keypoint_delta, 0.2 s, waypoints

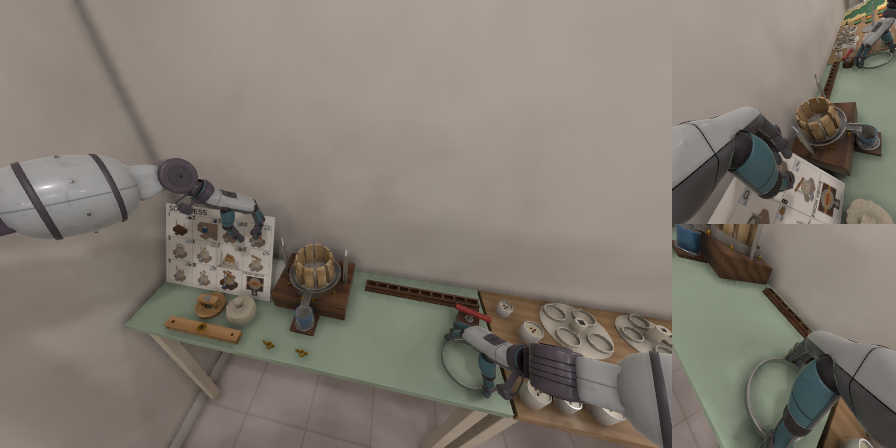R 369 726 294, -1 100 0, -25 0 97, 119, tips 21 -19 149, 30 133 152, 6 131 154. L -271 482 558, 0 100 1, -84 0 -54, 20, tips 22 -38 153, 33 -78 154, 9 -78 155. Base. Head 6 38. Camera 745, 0 62 79, 100 0 0

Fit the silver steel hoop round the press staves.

R499500500500500504505500496t501505503i500501499m500497500 L501500500495499498503499502t500500500i500499501 B500500500 E498501
